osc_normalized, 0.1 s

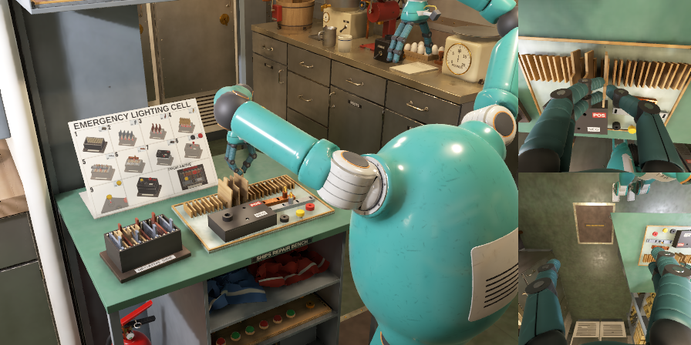R 328 -271 457, 0 0 -100, 0 100 0, 126, tips 0 -75 146, 12 74 147, -12 74 147. L 565 172 113, 0 5 -100, -7 -100 -4, 0, tips 0 9 145, 12 -8 146, -12 -8 146. Base. Camera -717 938 843, 75 -49 -45, -55 -83 -1

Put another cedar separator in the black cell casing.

[0.000, 0.000, 0.000, 0.000, 0.000, 0.000, -1.00, 0.000, 0.000, 0.000, 0.000, 0.000, 0.000, 0.000, 0.000, 0.000, 0.000, 0.000, 0.000, 0.000, 0.000, 0.000, 1.00, 0.000, 0.000, 0.000, 0.000, 0.000, 0.000, 0.000, 0.000, 0.000, 0.000, 0.000, 0.000]
